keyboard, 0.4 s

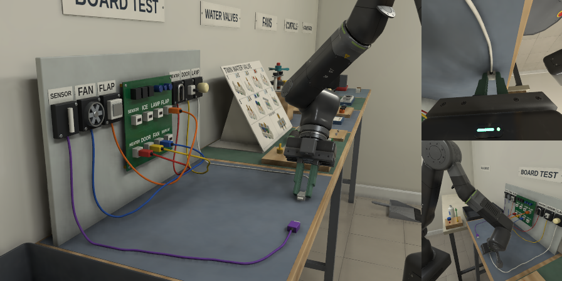R 211 334 860, -25 82 -52, 90 0 -43, 17. Camera 1230, 0 24 97, 100 -1 0

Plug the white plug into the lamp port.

> a5 r30 e2 x17
